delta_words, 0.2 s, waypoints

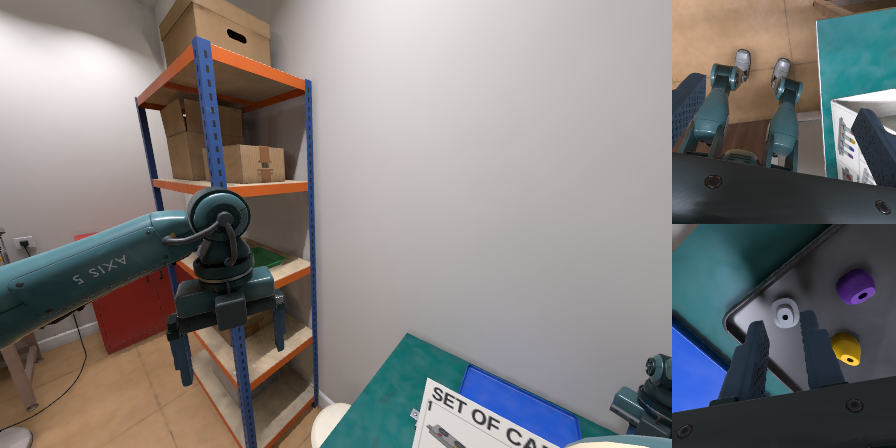R 642 587 338, 0 100 0, 42 0 -91, 25. L -142 261 267, 0 100 0, 88 0 47, 110. Base. Camera 633, 0 24 97, 100 0 0

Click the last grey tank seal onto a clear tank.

R down 16 near 1 tipaway 0 L down 1 B500500500
